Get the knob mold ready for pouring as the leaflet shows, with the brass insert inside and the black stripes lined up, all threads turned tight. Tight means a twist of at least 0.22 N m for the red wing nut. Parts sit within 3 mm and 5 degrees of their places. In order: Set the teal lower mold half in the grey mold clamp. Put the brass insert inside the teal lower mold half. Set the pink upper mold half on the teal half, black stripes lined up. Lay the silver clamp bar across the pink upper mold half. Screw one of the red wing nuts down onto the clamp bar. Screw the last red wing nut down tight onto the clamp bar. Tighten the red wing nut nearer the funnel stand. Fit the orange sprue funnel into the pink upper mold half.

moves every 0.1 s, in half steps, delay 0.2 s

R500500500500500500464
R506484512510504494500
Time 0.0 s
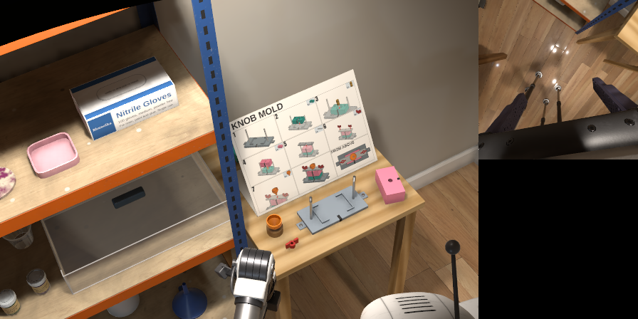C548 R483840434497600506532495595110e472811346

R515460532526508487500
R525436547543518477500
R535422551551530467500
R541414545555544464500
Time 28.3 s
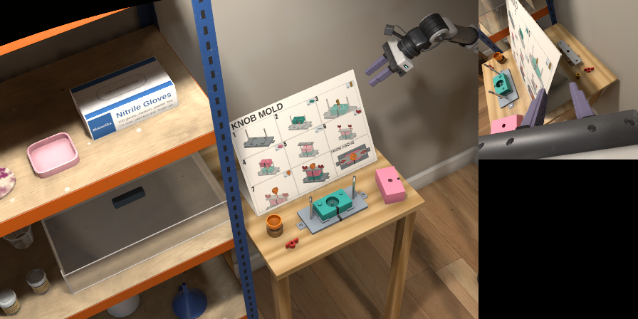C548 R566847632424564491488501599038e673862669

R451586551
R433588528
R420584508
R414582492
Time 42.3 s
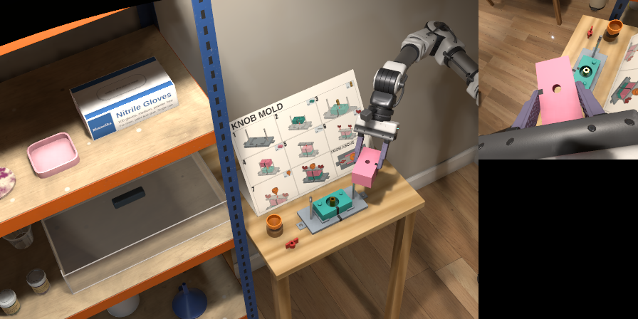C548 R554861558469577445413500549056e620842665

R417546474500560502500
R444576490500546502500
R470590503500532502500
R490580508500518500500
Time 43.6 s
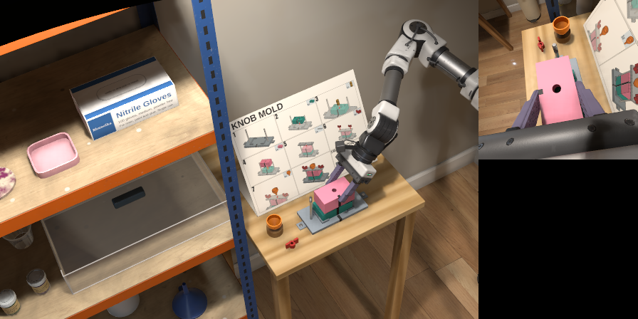C548 R534881551444577470453500588056e601829652

R496502512
R498504510498498500500
R498508506
R500510502
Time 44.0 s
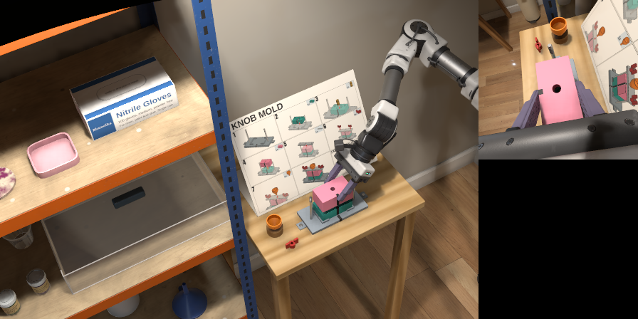C548 R533881553443577470453500588056e602830653

R500510500
R502512498
R502512498
R500510500
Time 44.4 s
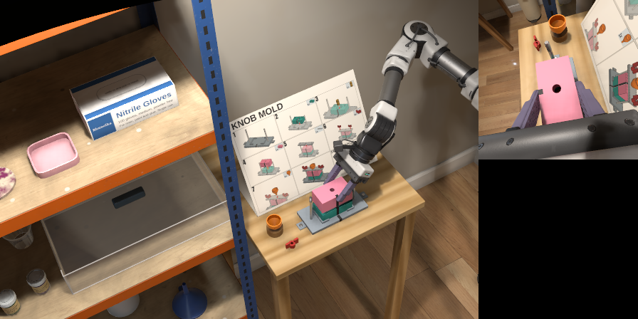C548 R532884553443576469453500588056e603832654

R500506500
hold
hold
R500502500500500500510
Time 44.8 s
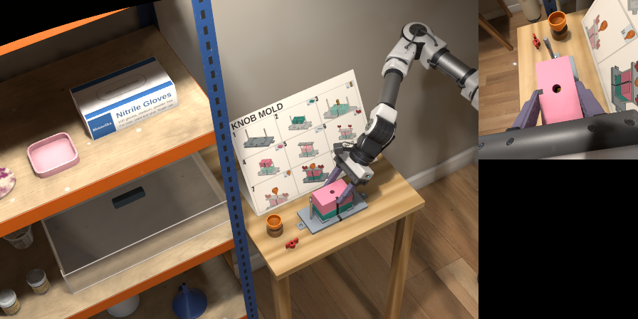C548 R533885553443576469453500588056e602833654

hold
hold
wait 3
R500488500
R500462500
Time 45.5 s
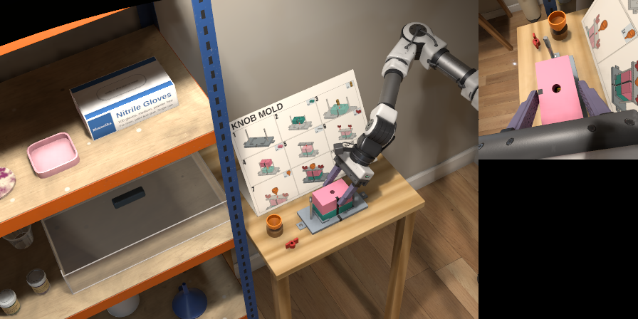C548 R533886553443576469453500588066e602833654

R498432508
R493408526
R489400546500500500490
R484402558
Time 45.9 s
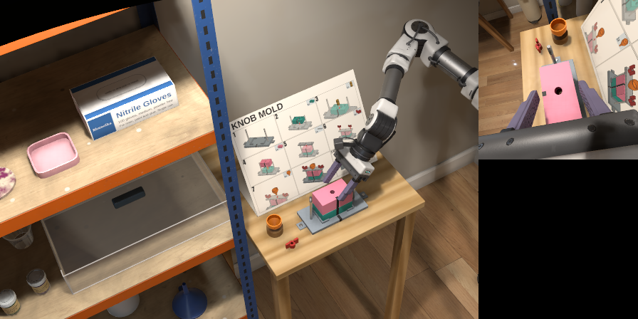C548 R532879554443576469453500588066e603829654

R480406565498500502500
R476410571
R474416577498500502500
R472420579498500504500
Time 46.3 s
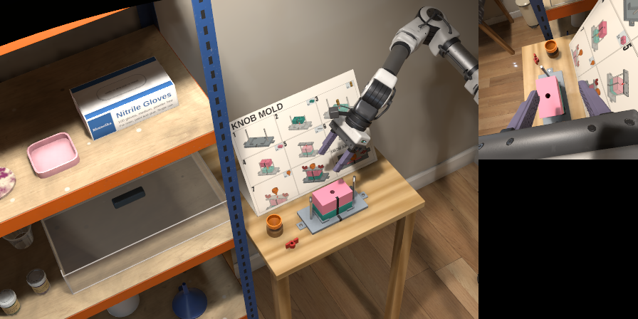C548 R529858565443576469453500588061e613822658

R472426583
R470430587498500504500
R467436591498500504500
R465444595498500504500
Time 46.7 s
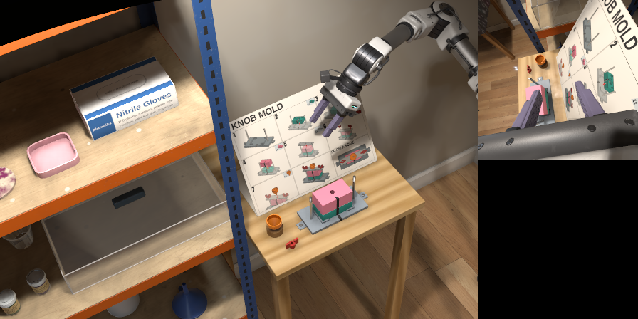C548 R524841581441574468453500588056e620821661

R463456601498502504500
R459468603498502506500
R459484605498500506500
R461506605498500506500
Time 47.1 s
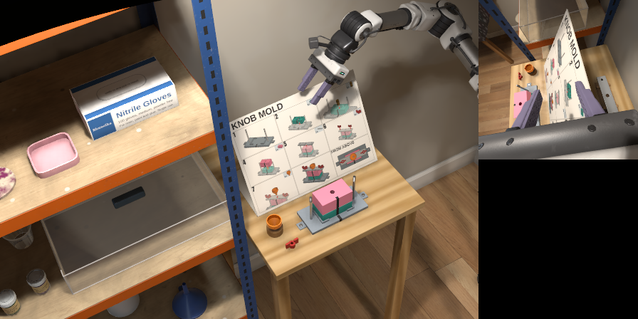C548 R517830601439572467453500588056e623823663

R463534601
R467560589498502504500
R472580573498502504500
R478596557498502506500
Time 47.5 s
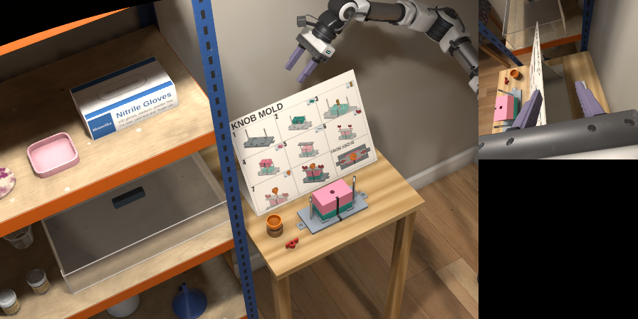C548 R509830623437570466453500588056e623829665

R485606542
R489612526500500504500
R491612518500500504500
R494616510498500504500
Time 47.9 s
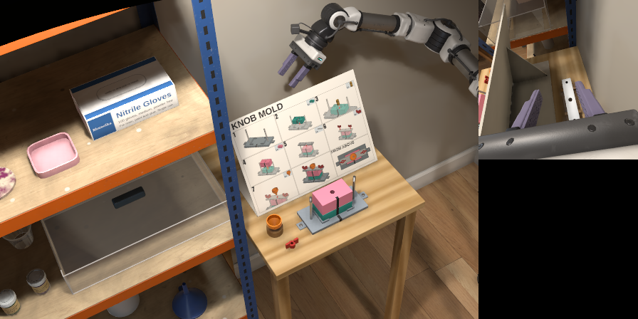C548 R504849635434567466454500589056e626843667

R496612500
R494604494
R492586492500502502500
R490562492
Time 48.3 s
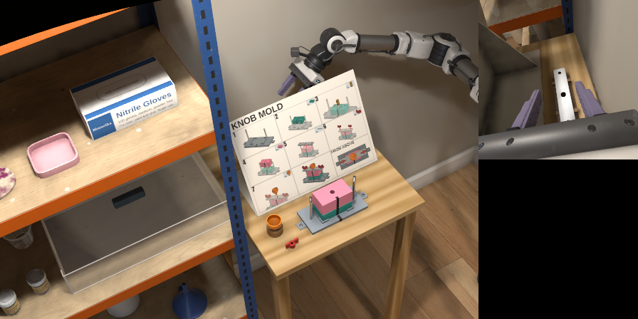C548 R502873638433565465453500588056e629857667

R492536494
hold
hold
R500498500
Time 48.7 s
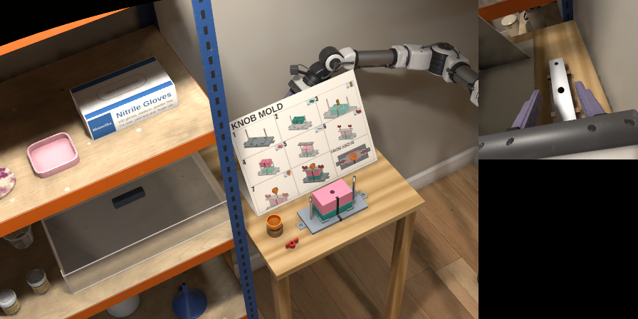C548 R501886636432564465454499589056e629865666

R500500500
R496510498
R486532494
R476548489
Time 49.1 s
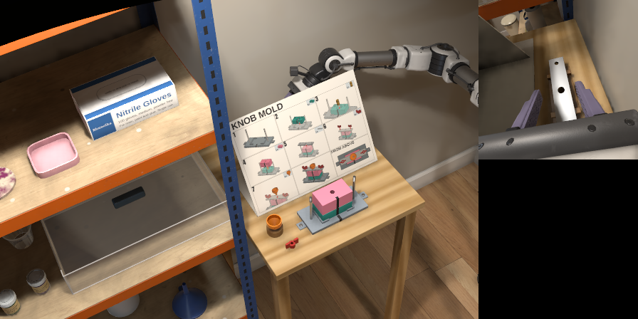C548 R500887636432564465454499589056e629865666

R472552489
R478540489
R490520496
R498506498
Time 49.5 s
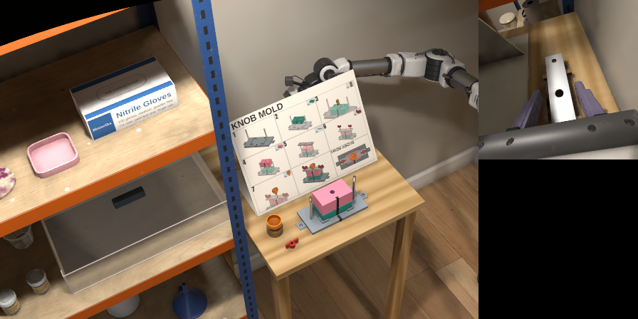C548 R496896634432564465454500589056e625869664

hold
R500500500500500498470
hold
hold
hold
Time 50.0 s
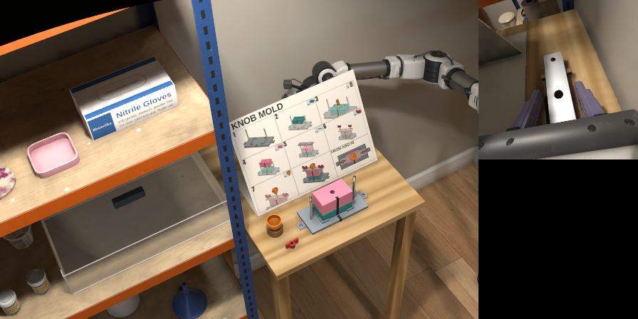C548 R495897634432565465454500589056e624870663

hold
hold
hold
hold
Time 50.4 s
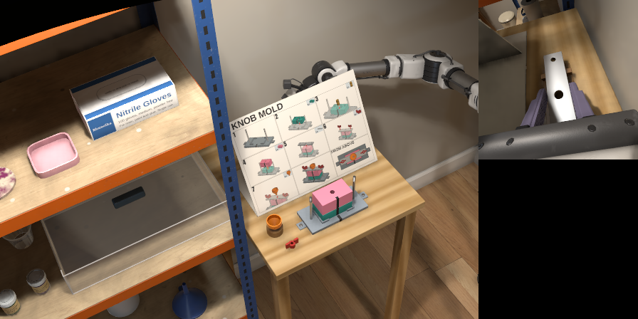C548 R495897633432565465454500589038e624869663

R500472500
R500440500
R500406500
R498390498
R498380496498500502500
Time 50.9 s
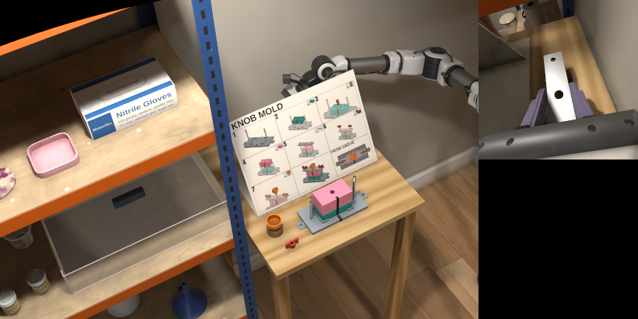C548 R495890634432565465454500589038e624866664

R498382492
R498382488
R501384482
R505384476
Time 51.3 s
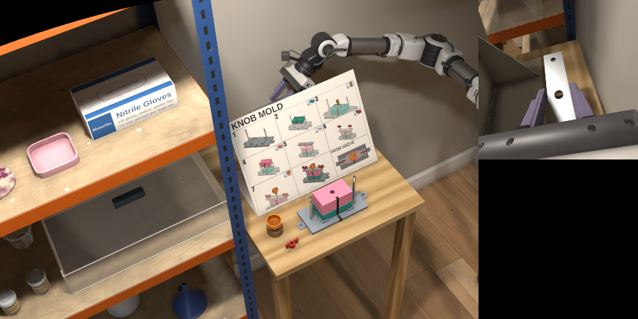C548 R495866632432564465454500589038e621854665

R509388466
R515396452e490446492
R522408441
R532426423
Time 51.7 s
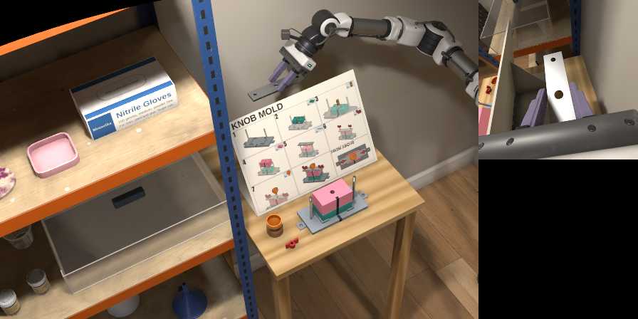C548 R496842627432564465454500589038e618840664

R541448409
R547476401500498502500
R549498399
R551518399
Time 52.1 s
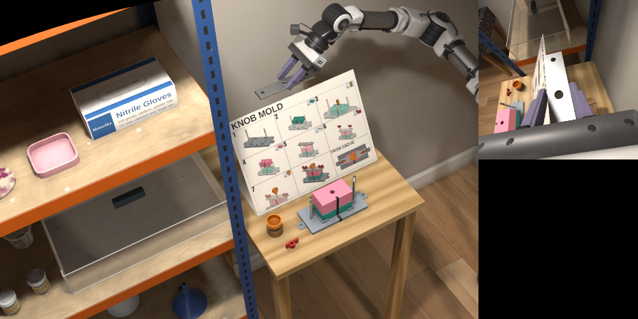C548 R503829610432564465454500589038e618830663

R551528401
R549538403
R547546405
R547552407500500500500
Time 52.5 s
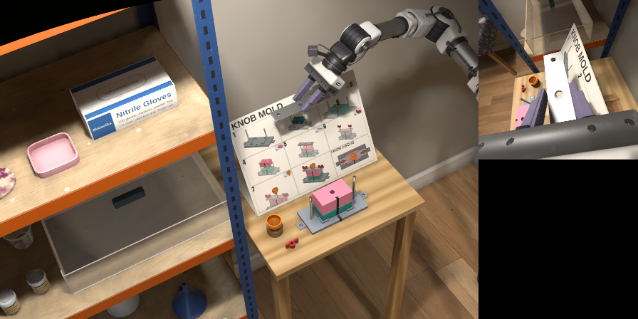C548 R514833589432564464454500589038e620827663

R547556409
R545560411e470504485
R542564415e464508483
R540570417
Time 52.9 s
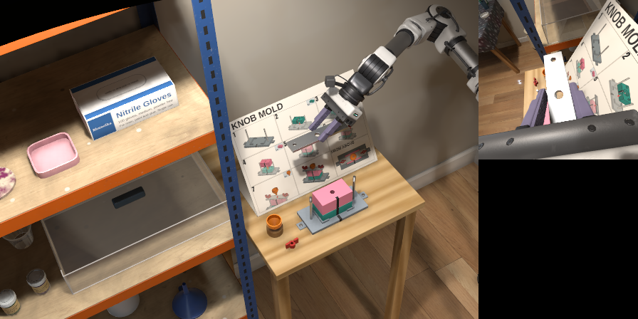C548 R523844570431563464454500589038e618825661

R538574421500500500500
R532576431
R526574443
R517560462500500500500
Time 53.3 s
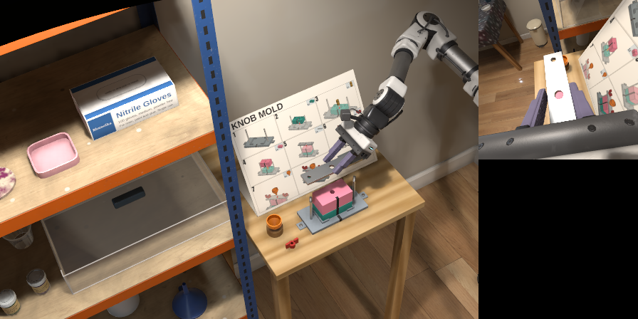C548 R532859553432563464453500588038e609827657

R511542480
R504526492
R502514498
R500506500
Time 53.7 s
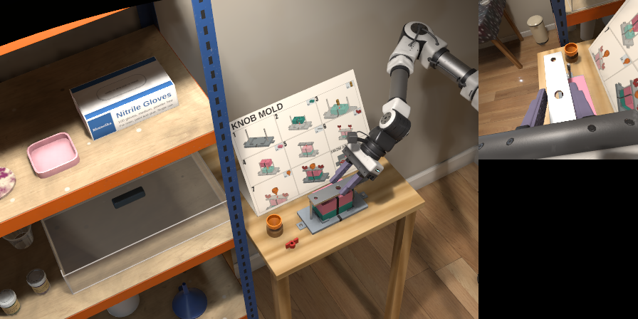C548 R535870546432563464453500589038e602832653

hold
hold
hold
R492500516502500498500
R483500530
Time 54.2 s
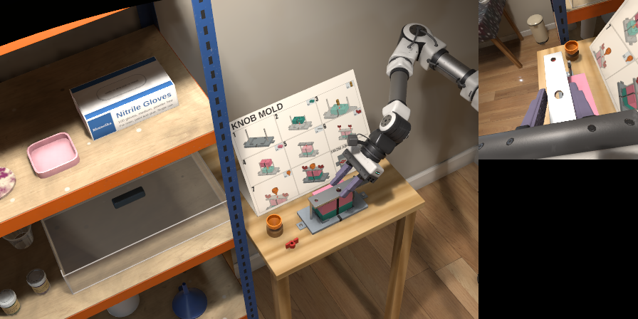C548 R535871546432563464453500588038e602834653

R481502535502500496500
R485502530
R492500516
hold
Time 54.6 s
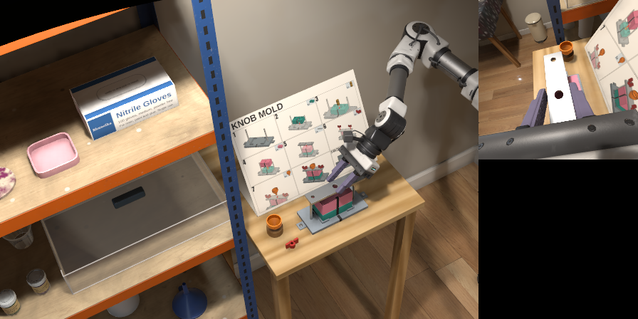C548 R532872550433565465453500588038e604833655

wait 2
R500502502
R500504502500498500500
R500508500
R500510500
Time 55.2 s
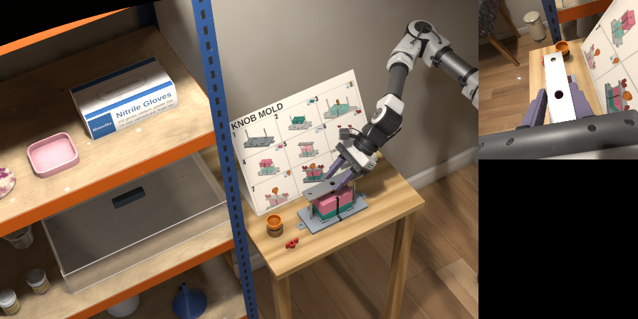C548 R531872552433566465453500588038e606833656

R500512500
R500512500
R500512500
R500512500
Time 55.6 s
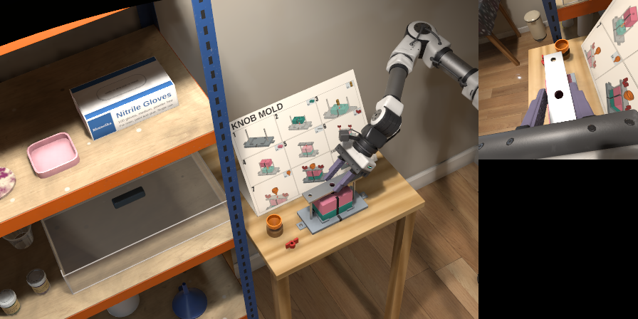C548 R531874553433566464453500588038e606835656

R500512500
R500512500e500502500
R500514500
R500514502
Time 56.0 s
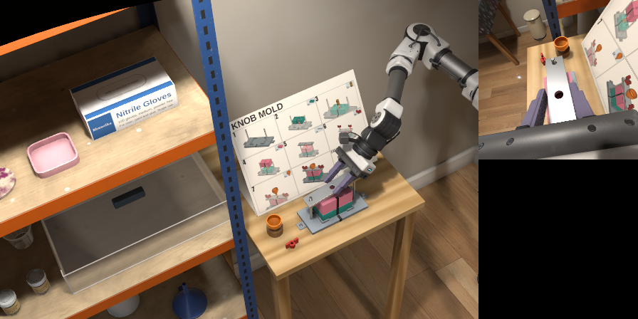C548 R531876553433566464453500588038e605836656

R500518502
R500500500
hold
R500500500
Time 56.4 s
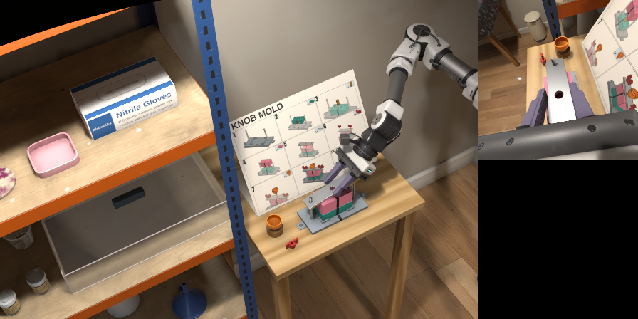C548 R531877552432564464453500588038e606837656

hold
hold
hold
R500496500498500504500
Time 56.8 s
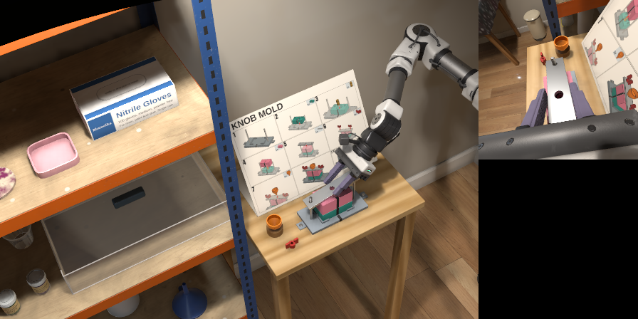C548 R531877552433565464453500588038e605836656

R500492500496502506500
R500490500494502510500
R502488500494500514500
R502488500494500514500
R502488500494500512500
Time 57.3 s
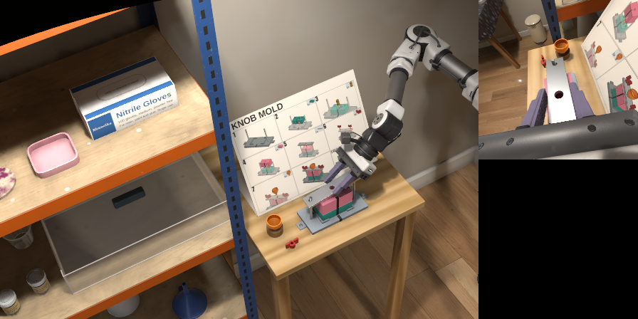C548 R531876552431562463453500588038e606839657

R500492500496500508500
hold
hold
hold
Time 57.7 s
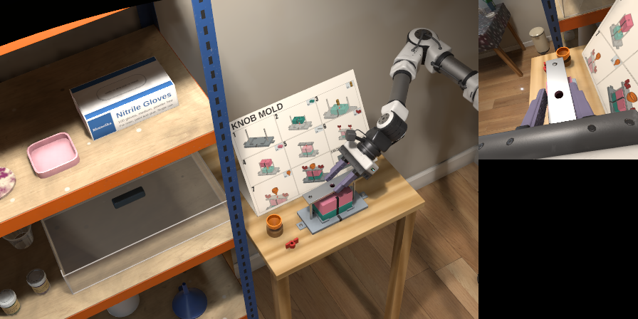C548 R531874552426554461453500588038e609843659

hold
R500500498
R500502498498500502500
R500506498496500504500
R500508500496500504500
R500510500498500504500
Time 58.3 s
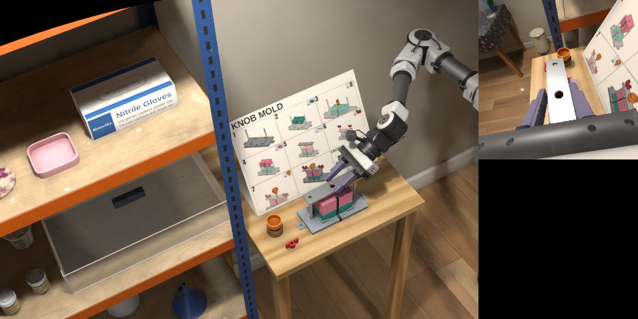C548 R531874552425554461453500588038e609844659

R500512500
R500512500500500502500
R500510500
R500512500
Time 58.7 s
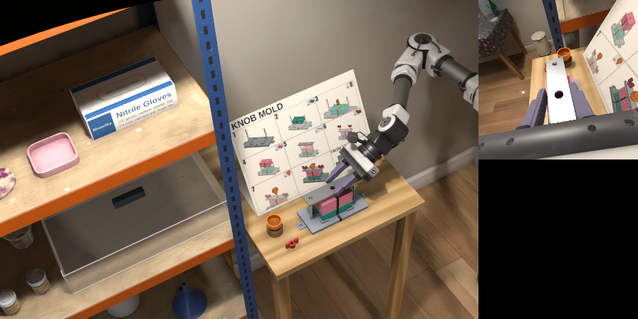C548 R531876552424551460453500588038e609848659

R500512500
R500512502e502508500
R500510502e502506500
R500506500e500502500
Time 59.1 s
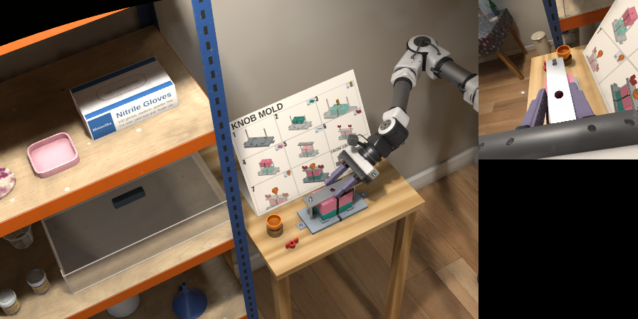C548 R531878552424551459453500588038e610851659

Re500504500
hold
hold
R500500500500500500500
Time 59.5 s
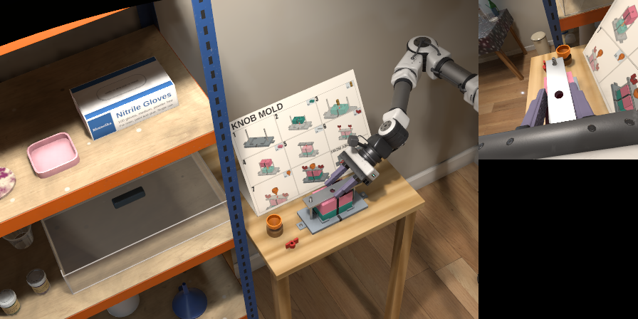C548 R531879552424550459453500588038e610851659

hold
hold
hold
R500500500500500500510
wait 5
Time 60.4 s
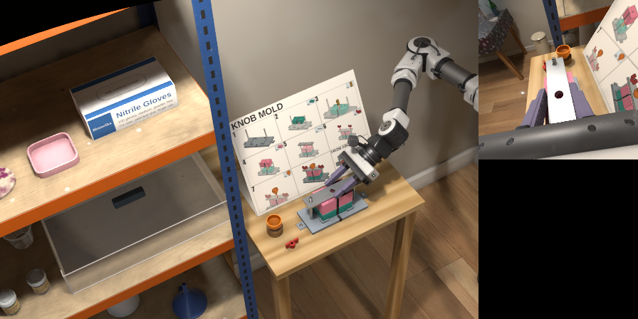C548 R531879552424550459453500588038e610852659

R502498502
R514482508
R527460519500500498500
R533434533502496494500
R527420545504490490490e567394530
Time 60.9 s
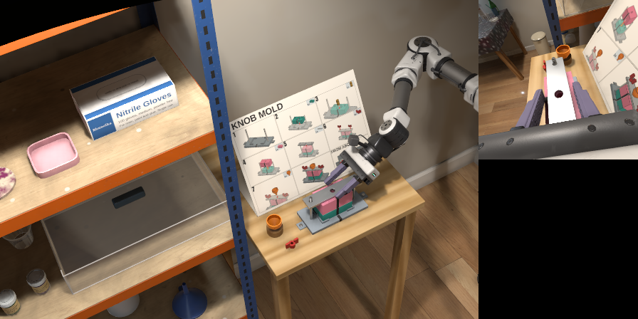C548 R532878553424550459453500588048e611851660

R512414556506484488500e581372522
R498414564508482486500e580386512
R488416568510480484500e558424504
R484420570511478482500e530468501
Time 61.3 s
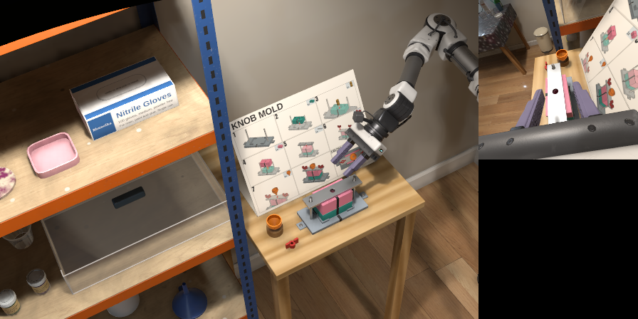C548 R538863561429556457448500585048e624832665

R482426572513476482500
R482430574515474480500
R480432577517472480500
R478436579516472482500
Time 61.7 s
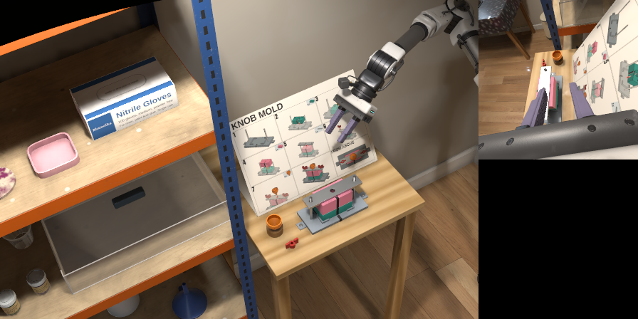C548 R534846576443567453436500577038e632822666

R478442585518472485500
R477448589520472485500
R477458595522472485500
R477472601522472485500
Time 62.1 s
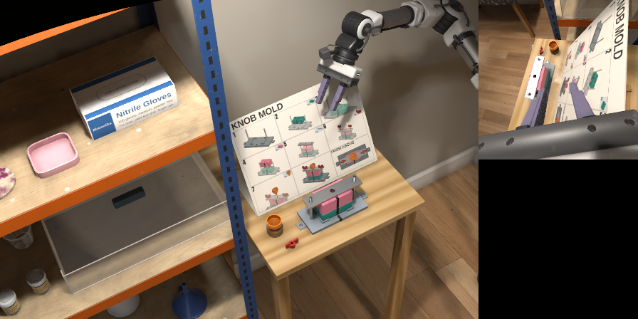C548 R530833594461579453423500563038e625820663

R477494607524472487500
R479516607524474489500
R483544602526474489500
R487568594526474491500
